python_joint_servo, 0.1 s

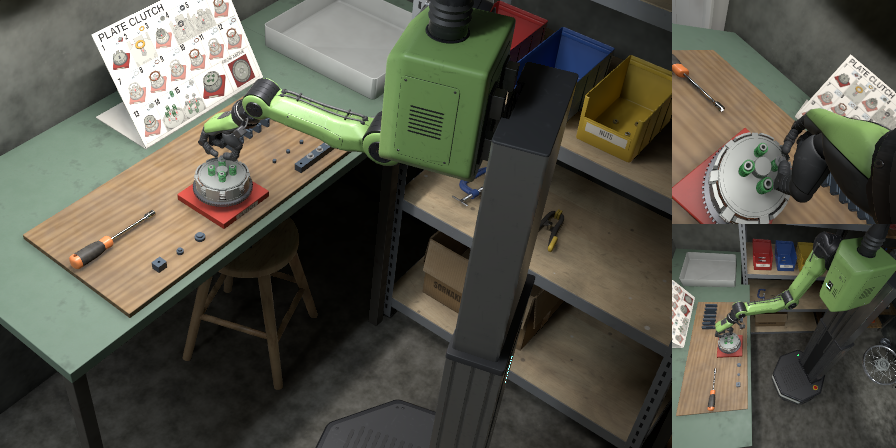R joints 15 5 83 -61 9, 574 -206 964, 0 0 -100, 99 -15 0, 4, tips 16 33 106, 21 59 108, 6 44 70, -10 41 62. Torso joints 928. Base. Camera -222 1238 2317, 24 -68 -69, -93 -37 4
arm.servo_j([0.256, 0.092, 1.444, -1.064, 0.153])
arm.gripper.move(0.004)
arm.move_thumb(0.016, 0.033, 0.106)
arm.move_index(0.021, 0.059, 0.108)
arm.move_middle(0.006, 0.044, 0.070)
arm.move_ring(-0.010, 0.041, 0.062)
torso.move(0.928)
base.move(0.000, 0.000, 0.000)

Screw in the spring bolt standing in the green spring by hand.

arm.servo_j([0.256, 0.092, 1.446, -1.065, 0.153])
arm.gripper.move(0.000)
arm.move_thumb(0.007, 0.035, 0.107)
arm.move_index(0.028, 0.055, 0.108)
arm.move_middle(0.006, 0.044, 0.069)
arm.move_ring(-0.010, 0.041, 0.061)
